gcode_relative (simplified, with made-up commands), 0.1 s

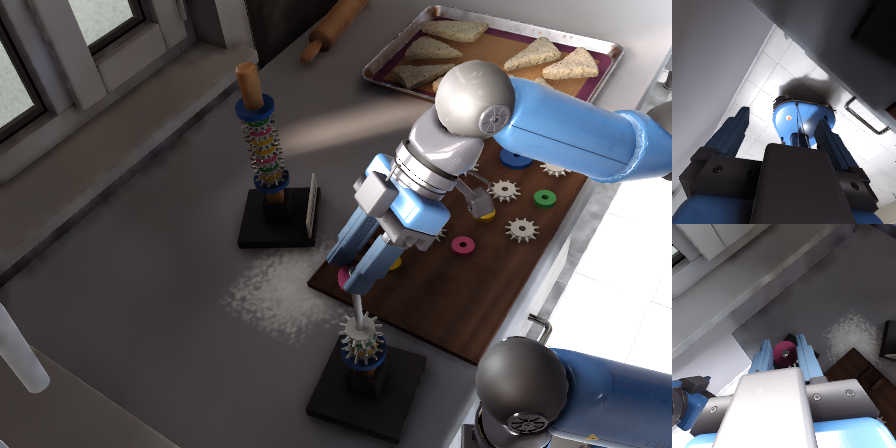R 657 103 258, 56 36 -74, 53 -85 0, 35. L 488 257 82, 0 0 -100, 0 -100 0, 94. Base. Camera 550 561 818, 17 -67 -72, -98 -14 -10

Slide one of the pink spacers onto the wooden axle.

T1 G91 G1 X0.1 Y0.1 Z-12.2 A0.0 B0.0 C0.0 S25.3
